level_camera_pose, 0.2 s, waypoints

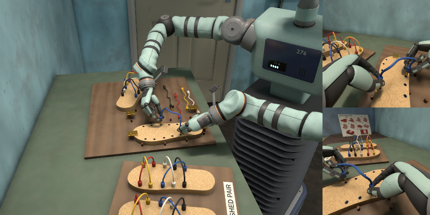R -8 567 782, 58 72 -38, -57 3 -82, 0, tips 13 30 105, 13 49 105, 6 38 53. L 67 567 720, -52 68 52, 69 -2 72, 0, tips 13 -32 104, 13 -51 105, 6 -37 53. Base. Camera 632, 0 56 83, 100 0 0
R498642446558572462443503418000t500500500i500500500m500500500 L517642430448568552569498572000t500500500i500500500m500500500 B500500500

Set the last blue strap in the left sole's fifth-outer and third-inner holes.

Rt502515495i502486495 Lt501488495i502513495
